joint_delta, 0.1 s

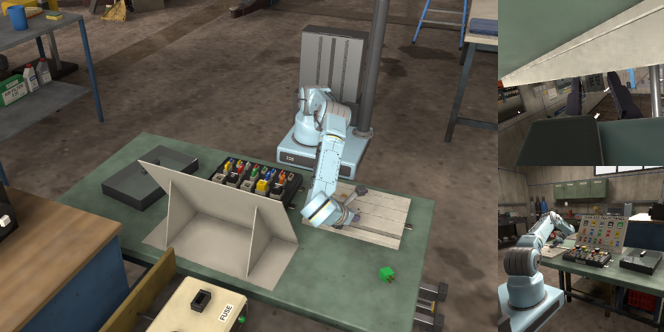R joints -26 67 -20 53 -1 140 -18, 574 296 33, -72 41 -56, -50 -87 1, 36. Torso joints 488. Base. Camera 1688 454 941, -76 -34 -56, -41 91 -1

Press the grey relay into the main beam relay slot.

R500500500500500500500464 B500500500
